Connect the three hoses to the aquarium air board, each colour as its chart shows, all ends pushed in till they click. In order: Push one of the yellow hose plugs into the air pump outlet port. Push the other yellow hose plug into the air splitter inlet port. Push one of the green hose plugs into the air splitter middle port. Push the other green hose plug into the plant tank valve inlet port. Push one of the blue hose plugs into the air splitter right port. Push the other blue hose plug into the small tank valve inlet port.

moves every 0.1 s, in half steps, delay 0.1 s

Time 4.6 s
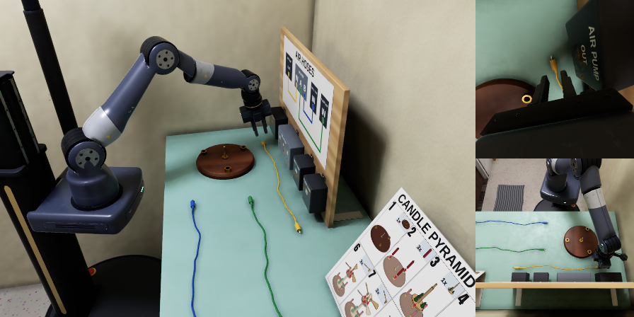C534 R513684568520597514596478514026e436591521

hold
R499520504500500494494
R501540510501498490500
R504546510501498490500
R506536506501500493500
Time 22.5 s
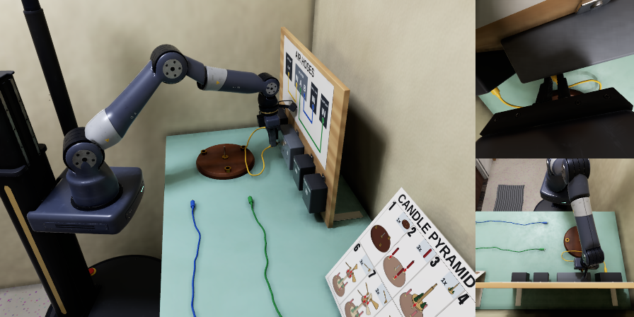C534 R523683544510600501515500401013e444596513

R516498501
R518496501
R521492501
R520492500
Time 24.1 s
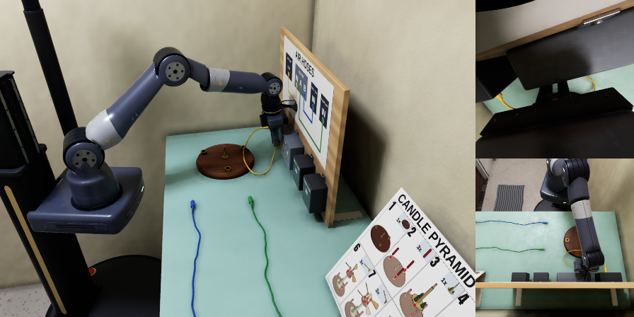C534 R525683544510599501515500401013e445597513

hold
R480494486500502500500
R462492473500508500500
R453490462500522500500
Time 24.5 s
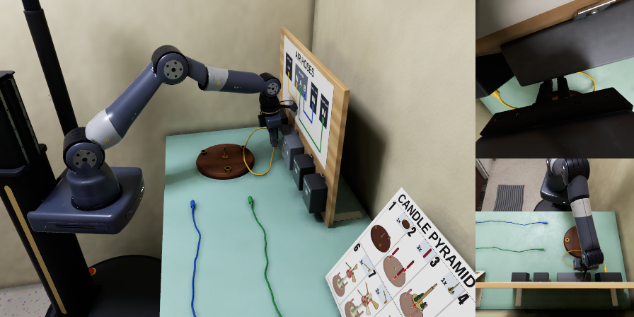C534 R521682541510599501513500401013e442593511

R453492453500538503500
R456496448501546504500
R462500442501548504500
R469504441500546503500
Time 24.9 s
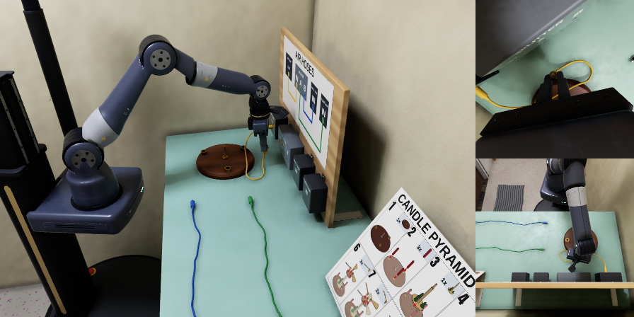C534 R512682530508600499481500402013e437585506

R474508438500546503500
R479512439500546503500
R484516439500546503500
R490520439501544501500
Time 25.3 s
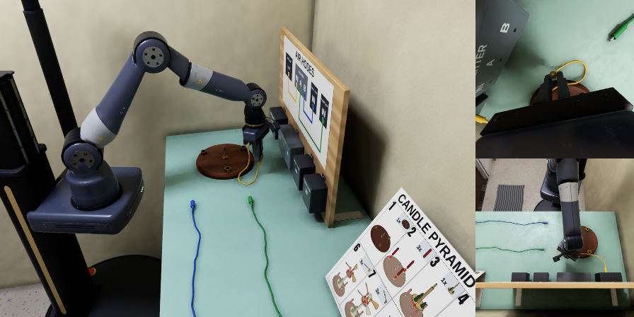C534 R508685517505600497448500415013e436582501

R496524442501540501500
R499524451501526501500
R503522460
R508520469
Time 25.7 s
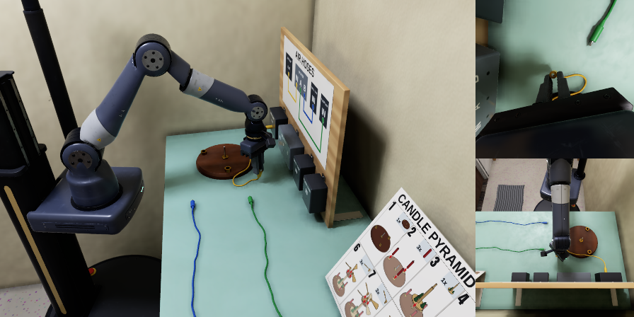C534 R509691505504600497432500427013e438584496

R514518477
R517518480
R517520480
R516520484
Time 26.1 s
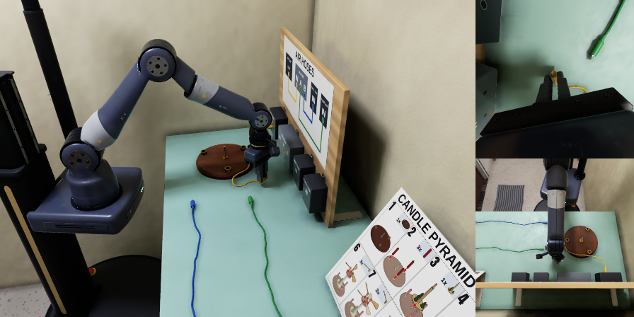C534 R512694502504600497432500427013e442587494

R513518487
R510514487
R507512490499500499513
R503508494
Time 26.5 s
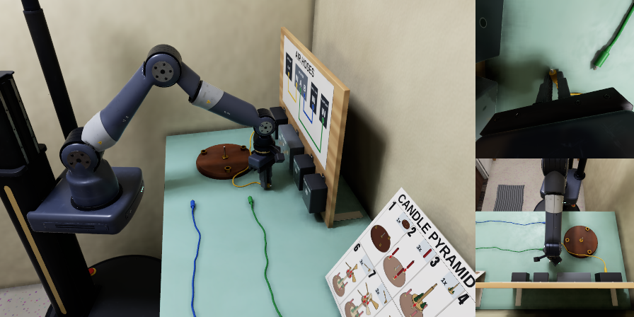C534 R515698500504600497432500427016e445590493

hold
hold
R499494499
R499480499499500499500
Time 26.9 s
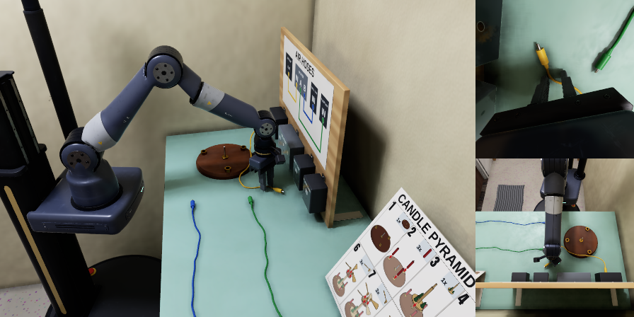C534 R515698499504600496432500427026e445590493

R497464500496500496500
R492456506492500492500
R489456509489500486500
R487462510489500486500
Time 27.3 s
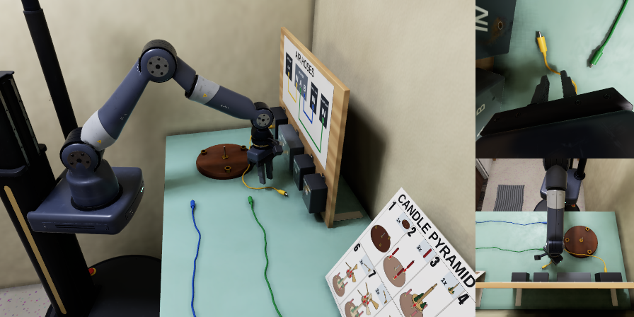C534 R514690500511599491432500427026e439584495

R487472510490500490500
R493484504494500494500
hold
hold
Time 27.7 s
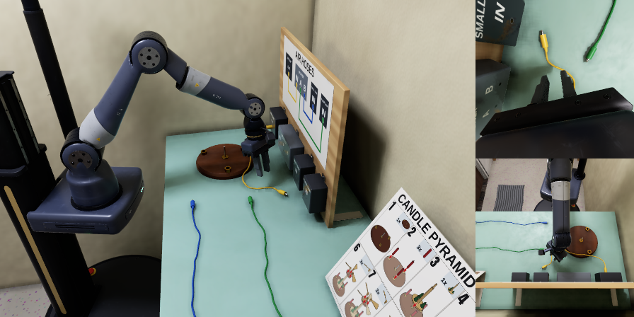C534 R513686502516598486432500427026e435581496

hold
hold
hold
R497500500
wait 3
R513498484507500496500
R527498467514502491500
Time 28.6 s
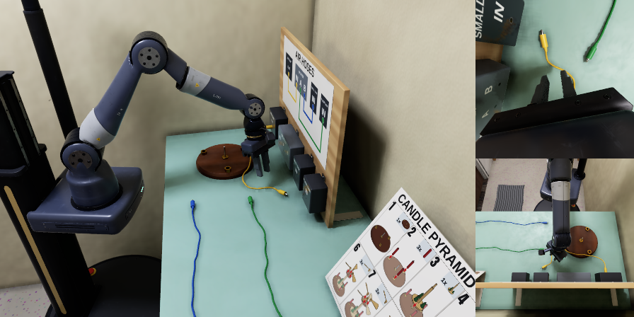C534 R514686501517598488432503427026e435581495

R534498458520502489500
R537496458521502487500
R532496462517502489500
R523496472513502490500
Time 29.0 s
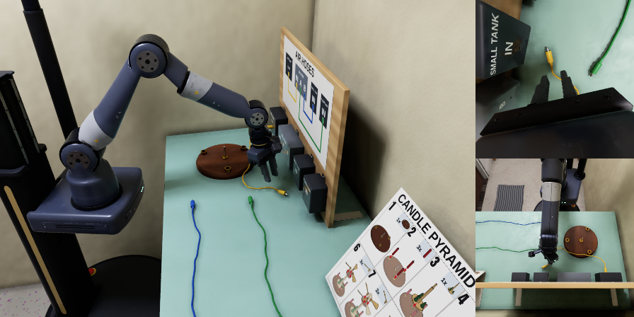C534 R521686492524597502432518429026e437582488

R511496483508500494500
hold
hold
hold
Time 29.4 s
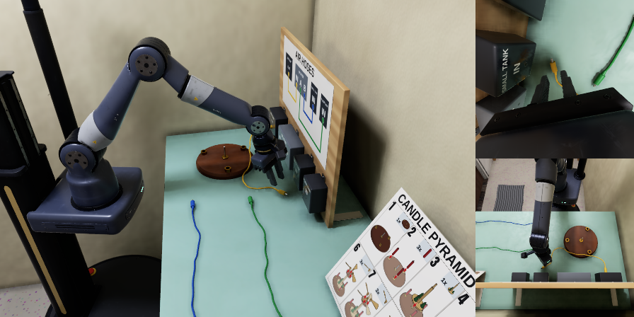C534 R523686490526596505432522430026e438583486

hold
R503516500504506496494
R507534499508510492500
R508538500508508492500
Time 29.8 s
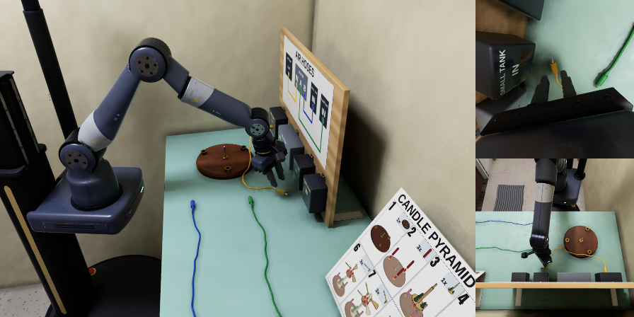C534 R524690490529595507430526433020e439584485

R508530500506506492500
R507522501
R506518500501502499500
R504512501
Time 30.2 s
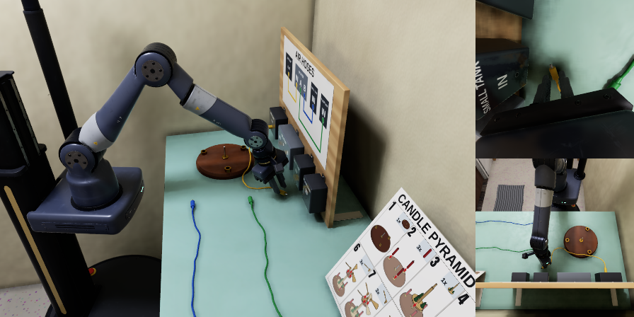C534 R526695491533594509430531436020e442587485

R500508500
R500504500
R499504499499500501500
R494502494494500506500
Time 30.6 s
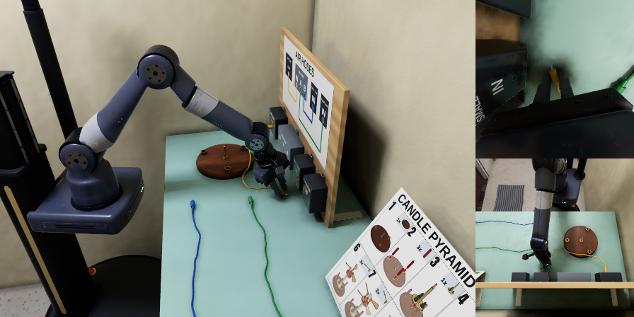C534 R526697490532594508429529436020e443588485

R489502492489500511500
R484502487486500517500
R480504486483500520500
R477508483483500520500
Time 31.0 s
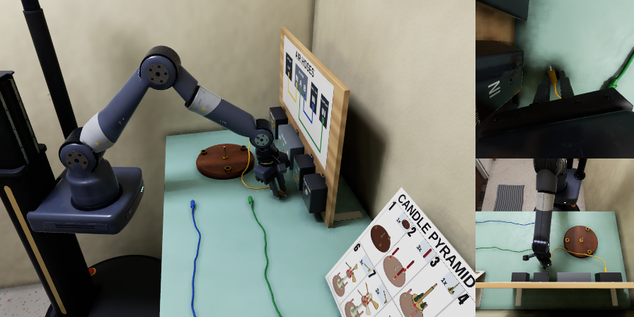C534 R524697488523597499427516434020e444589487

R479512484484500518480
R486512489
hold
R494516494497500503500
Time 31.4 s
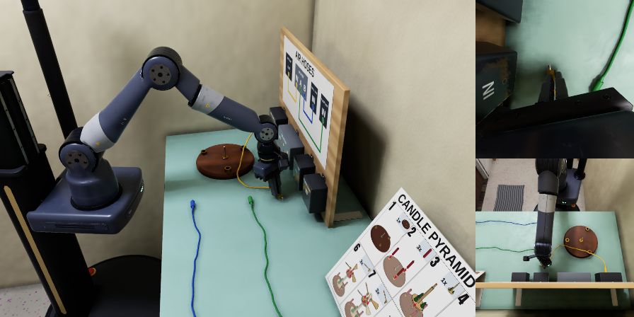C534 R522696487516599493426507433000e445590488

hold
R497516494
hold
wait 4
R500500497500500500500
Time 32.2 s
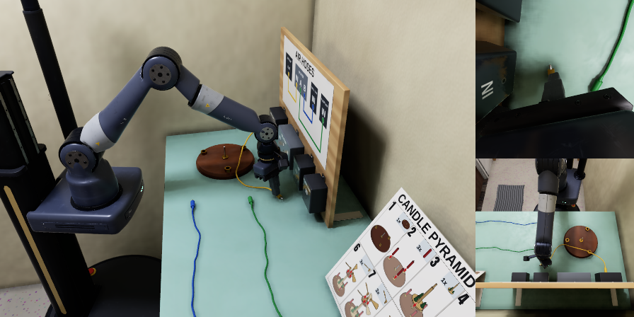C534 R522696487515599493426506433000e445590488

hold
hold
hold
R499498499
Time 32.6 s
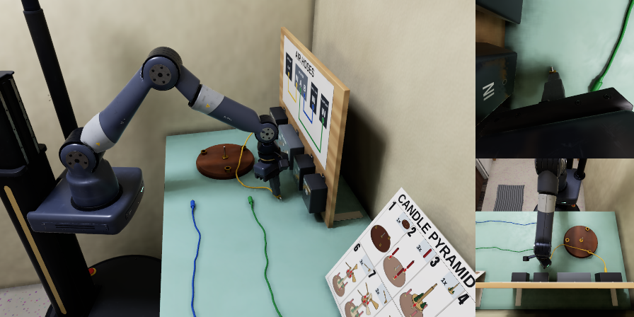C534 R522696486515599493426506433000e445590488

hold
hold
hold
hold
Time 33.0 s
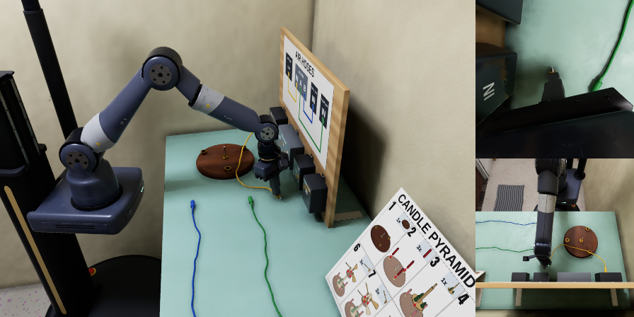C534 R522696486515599492426506433000e445590488

R497498500500500500526
hold
hold
hold
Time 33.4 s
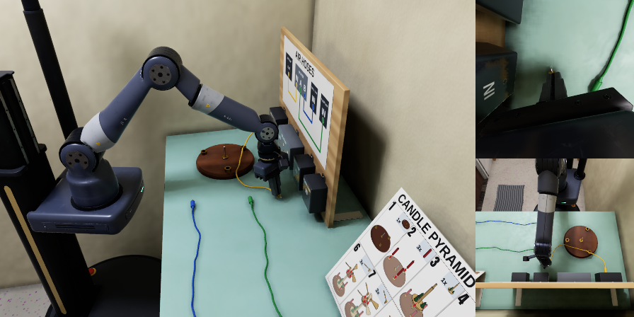C534 R522696487515599492426506433013e444590488

R499500499
hold
R497494500
R494488500499500501500
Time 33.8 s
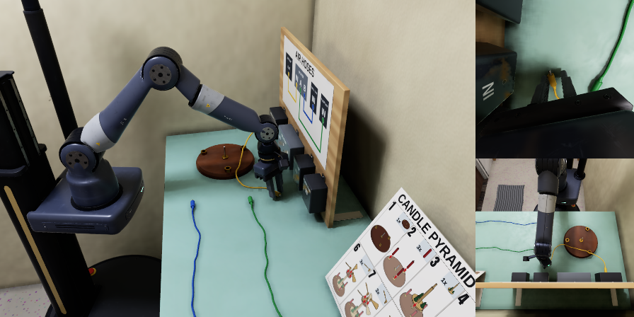C534 R522696486515599492426506433026e444590488

R492476500
R492462503
R492458503
R493464501
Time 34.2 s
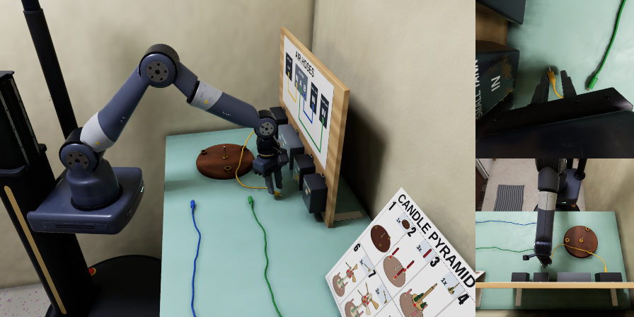C534 R521689487514599492426505433026e441586488

R496476501
hold
R497496500
hold
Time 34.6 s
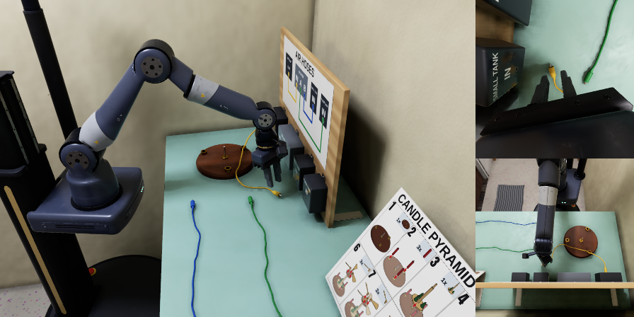C534 R520686487514599492426505433026e440585488

hold
R499516504508504494494
R500532511517508491500
R501534510516508493500
R504530504513506493500
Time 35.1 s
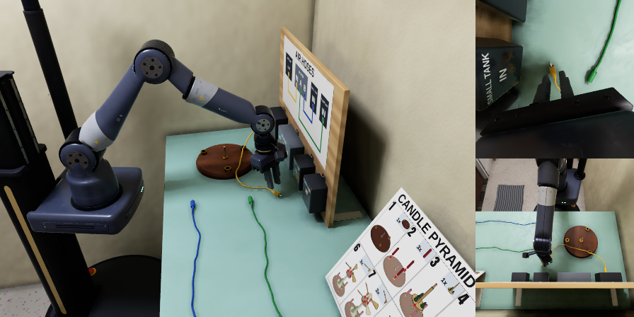C534 R520691489518598499424513436020e441586487

R504524501
R503518500
R501512501
R500508500
